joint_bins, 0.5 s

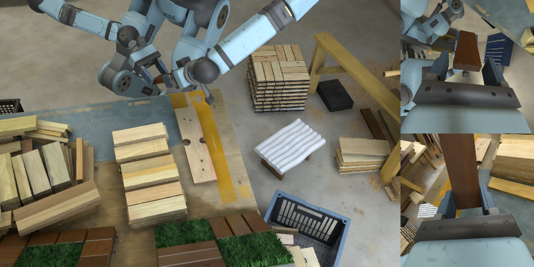R joints 56 0 -94 95 -163 32 -136, 412 288 889, 24 88 -41, 97 -26 0, 49. L joints -50 108 23 110 149 -60 75, 440 396 968, -19 -73 -65, 97 -26 0, 70. Torso joints 291. Camera 1216 991 1865, -53 -35 -77, -56 83 2

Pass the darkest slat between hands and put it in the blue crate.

128 128 128 128 128 128 128 107 128 128 128 128 128 128 128 107 128
